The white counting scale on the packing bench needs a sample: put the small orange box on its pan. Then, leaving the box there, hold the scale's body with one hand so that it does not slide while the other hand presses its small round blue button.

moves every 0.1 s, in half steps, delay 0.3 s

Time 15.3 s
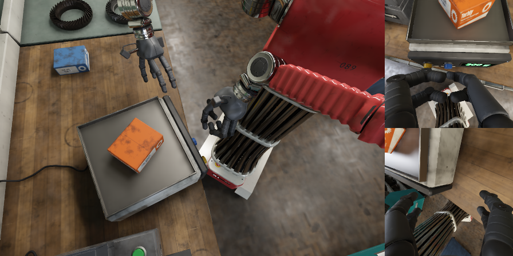C566 R480650358524585453444552565121t518432647i518568647m482568647r482431647e495580460 L519643313450583475455500589000t500501646i518488609m482489608r482511609e599562271

R504526495 L493566496i500501500e481538507
R503520499 L485546493e486530506
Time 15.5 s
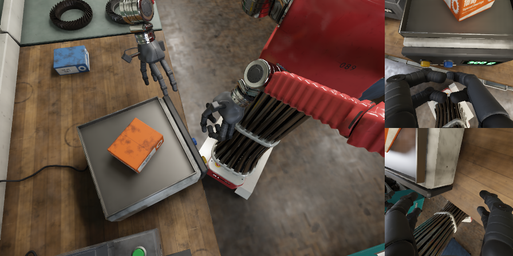C566 R481653356524585453444552565121t518432647i518568647m482568647r482431647e493580459 L519651313450583475455500589000t500501646i518488608m482489608r482511608e597567271

R502514501 L478524489e490518505
R499510502 L476508489e496514501
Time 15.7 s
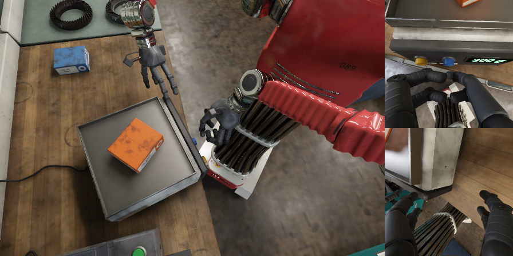C566 R481656356524585453444552565121t518432647i518568647m482568647r482431647e493581458 L519657312450583475455500589000t500500647i518488608m482489608r482511608e596570271

Rt500504501 L478500489e494506505
R502504501 L482498490
